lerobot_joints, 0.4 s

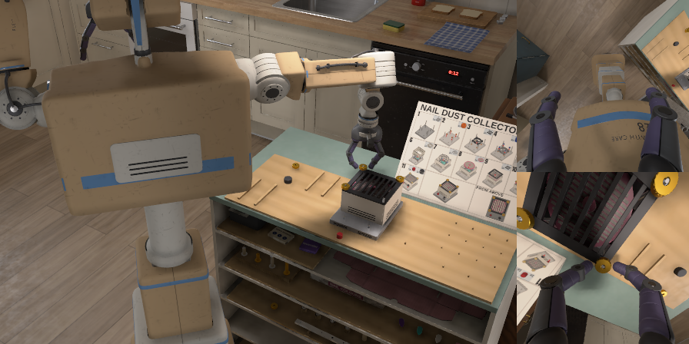R joints 18 88 -47 79 -61 3 7, 215 -637 128, -1 1 -100, 27 96 0, 30, tips 0 -24 146, 0 23 146. L joints 158 2 -108 93 -71 67 -89, 275 72 559, 0 0 -100, 0 -100 0, 126, tips 0 75 146, 0 -74 147. Torso joints 702. Base. Camera -1206 6 1148, 81 -17 -56, -22 -97 -2
{"right_j1.pos": 18.4, "right_j2.pos": 87.5, "right_j3.pos": -47.3, "right_j4.pos": 78.7, "right_j5.pos": -61.4, "right_j6.pos": 3.2, "right_j7.pos": 6.6, "right_grip.pos": 24, "right_thumb_x.pos": 0.0, "right_thumb_y.pos": -23.6, "right_thumb_z.pos": 145.9, "right_index_x.pos": 0.0, "right_index_y.pos": 23.0, "right_index_z.pos": 146.1, "left_j1.pos": 157.7, "left_j2.pos": 2.3, "left_j3.pos": -108.3, "left_j4.pos": 92.9, "left_j5.pos": -70.5, "left_j6.pos": 66.7, "left_j7.pos": -88.8, "left_grip.pos": 100, "left_thumb_x.pos": 0.0, "left_thumb_y.pos": 74.6, "left_thumb_z.pos": 146.0, "left_index_x.pos": 0.0, "left_index_y.pos": -74.0, "left_index_z.pos": 146.6, "t1.pos": 702.1, "forward.pos": 0.0, "left.pos": 0.0, "turn_left.pos": 0.0}

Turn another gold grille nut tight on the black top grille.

{"right_j1.pos": 19.3, "right_j2.pos": 87.9, "right_j3.pos": -48.8, "right_j4.pos": 78.9, "right_j5.pos": -60.7, "right_j6.pos": 3.9, "right_j7.pos": -45.1, "right_grip.pos": 23, "right_thumb_x.pos": 0.0, "right_thumb_y.pos": -23.7, "right_thumb_z.pos": 145.9, "right_index_x.pos": 0.0, "right_index_y.pos": 23.1, "right_index_z.pos": 146.1, "left_j1.pos": 157.7, "left_j2.pos": 2.3, "left_j3.pos": -108.3, "left_j4.pos": 92.9, "left_j5.pos": -70.5, "left_j6.pos": 66.7, "left_j7.pos": -88.8, "left_grip.pos": 100, "left_thumb_x.pos": 0.0, "left_thumb_y.pos": 74.6, "left_thumb_z.pos": 146.0, "left_index_x.pos": 0.0, "left_index_y.pos": -74.0, "left_index_z.pos": 146.6, "t1.pos": 702.1, "forward.pos": 0.1, "left.pos": 0.0, "turn_left.pos": 0.0}
